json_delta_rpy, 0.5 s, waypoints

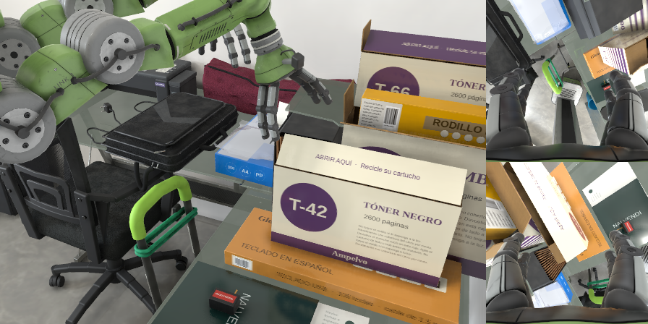R 695 -46 1144, 33 -25 -91, -93 -26 -27, 126, tips 18 -74 147, 18 74 147, -18 74 147, -18 -74 147. L 638 245 1192, 7 -4 -100, 26 -96 6, 126, tips 18 74 147, 18 -74 147, -18 -74 147, -18 74 147. Camera 274 -805 1562, 31 79 -52, 93 -37 0

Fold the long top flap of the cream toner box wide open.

{"right": {"position": {"x": 13.2, "y": 53.9, "z": -18.7}, "rotation": {"roll": -7.7, "pitch": 9.7, "yaw": 28.2}, "thumb": {"thumb_x": 0.0, "thumb_y": 0.1, "thumb_z": 0.0}, "index": {"index_x": 0.0, "index_y": -0.1, "index_z": 0.0}, "middle": {"middle_x": 0.0, "middle_y": -0.1, "middle_z": 0.0}, "ring": {"ring_x": 0.0, "ring_y": 0.1, "ring_z": 0.0}}, "left": {"position": {"x": -1.7, "y": 18.4, "z": -0.6}, "rotation": {"roll": -0.2, "pitch": 0.1, "yaw": 1.7}}}
